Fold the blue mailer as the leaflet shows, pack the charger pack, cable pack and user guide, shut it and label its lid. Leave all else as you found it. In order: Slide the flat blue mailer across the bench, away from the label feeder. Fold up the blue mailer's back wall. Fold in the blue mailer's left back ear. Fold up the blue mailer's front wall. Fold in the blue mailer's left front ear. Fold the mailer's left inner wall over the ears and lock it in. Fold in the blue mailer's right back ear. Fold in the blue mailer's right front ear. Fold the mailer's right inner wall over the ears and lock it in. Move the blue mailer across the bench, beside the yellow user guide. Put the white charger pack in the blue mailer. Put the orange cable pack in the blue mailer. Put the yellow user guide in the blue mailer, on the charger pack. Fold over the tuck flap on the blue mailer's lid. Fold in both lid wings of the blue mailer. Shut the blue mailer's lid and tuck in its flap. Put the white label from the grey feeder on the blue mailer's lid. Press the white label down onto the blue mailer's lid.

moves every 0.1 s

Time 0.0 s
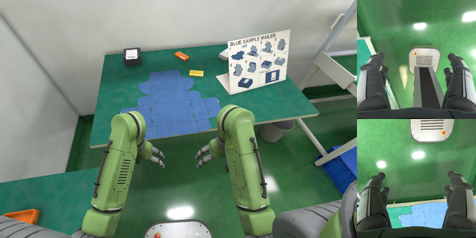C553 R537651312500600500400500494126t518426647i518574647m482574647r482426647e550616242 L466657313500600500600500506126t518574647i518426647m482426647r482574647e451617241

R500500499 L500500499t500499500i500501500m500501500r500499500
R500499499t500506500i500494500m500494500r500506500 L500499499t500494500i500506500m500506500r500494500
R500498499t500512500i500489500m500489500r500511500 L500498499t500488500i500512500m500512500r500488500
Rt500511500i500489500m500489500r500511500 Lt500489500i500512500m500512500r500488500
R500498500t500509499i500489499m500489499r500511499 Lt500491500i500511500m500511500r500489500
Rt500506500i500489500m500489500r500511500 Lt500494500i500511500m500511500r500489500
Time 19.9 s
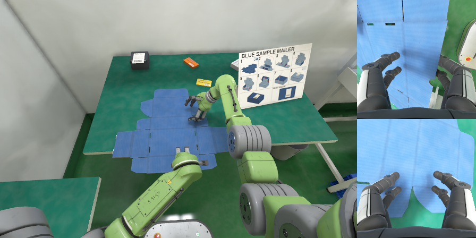C553 R517672390447584512480474594070t518457647i518543647m482543646r482457646e550604307 L505675322497589545506545411072t518545647i518457646m482457646r482543647e452623240

R500510499 L500443516496500499500
Rr500499502 L499443520t500496500
L499446526t500495500
Rr500498503 L499448531t500494500
L498452537
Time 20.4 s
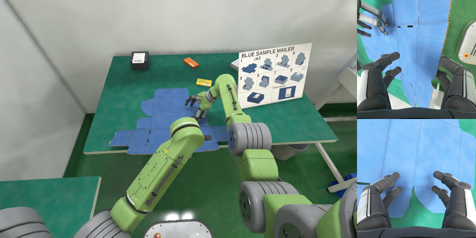C553 R517672391447584512481475595070t518457647i518543647m482543646r482458645e550603309 L505647333498591542506542410072t518546647i518457646m482457646r482543647e460614251

L498456541t500494500
L498461545
Rr500497503 L498465549
L497471552
L497477555t500497499
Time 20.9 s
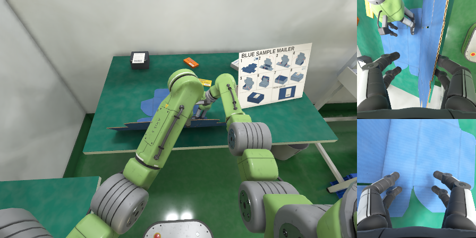C553 R517671391447584512481475595070t518457647i518543647m482543646r482458647e550603309 L503628356498591541506542409069t518542647i518457646m482457646r482543647e469603270

R499511498 L497484556
L497488554t500498500
L498493536t500499500
Rr500497501 L499497511
L501503480t500499500
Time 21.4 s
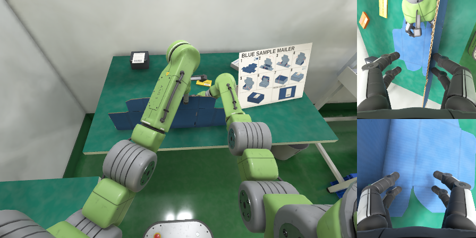C553 R517671391448584511481475595070t518457647i518543647m482543646r482457647e550603308 L502623376498591541506541409068t518541646i518457646m482457646r482543647e473595285

L503507457t501500500
L503512447
L503516446t500501500
L503522448
L503526451
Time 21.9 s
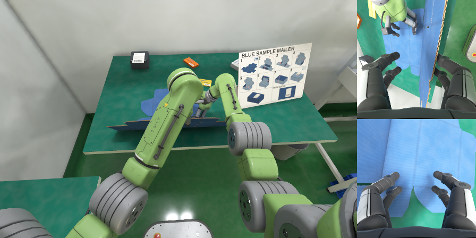C553 R517671391447584511480475595070t518457647i518543647m482543646r482458646e550603309 L503629352498590543506543410069t519542646i518457646m482457646r482543647e467604266

L503531454
L503534456
Rr500496502 L503529455
L501518457t500497500i500503500m500503500r500497500
L491495477497500500500t500491500i500508500m500508500r500492500
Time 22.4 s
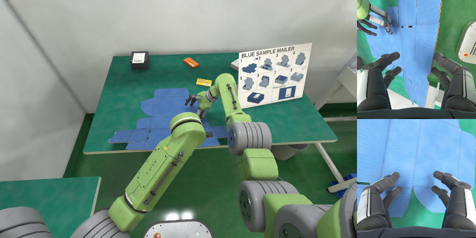C553 R517671391448584511480475595070t518457647i518543647m482543646r482457646e550603309 L505643329498590543506543410069t519542646i518457646m482457646r482543647e458612248

L481476501495500500500t500488500i500512500m500512500r500488500
L474470521494500500500t500489500i500512500m500512500r500488500
L472480531494500500500t500497500i500505500m500505500r500495499
L475502537493500500500t500489498i500516497m500516497r500484497
R499507498 L479523539493500500500t500498500i500503500m500503500r500497500
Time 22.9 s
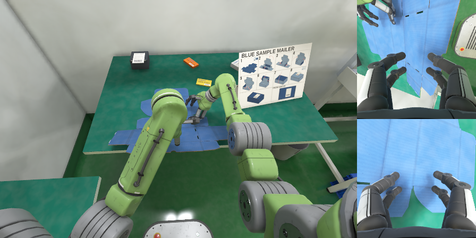C553 R517671391448584512480475595070t518457647i518543647m482543646r482457647e550603309 L493635337499594534506534406042t519529646i518471646m482471646r482529646e460610256

R499489498r500495502 L482535540493500500500t500492499i500511498m500511498r500488498
R500467498502499501500 L482537540493500500500t500503501i500496501m500496501r500504501
R504452499507495501500r500498500 L482536538494500500500
R509455497511491499500r500503499 L482534532495500500500
R514469495514487498500r500504498 L489530514
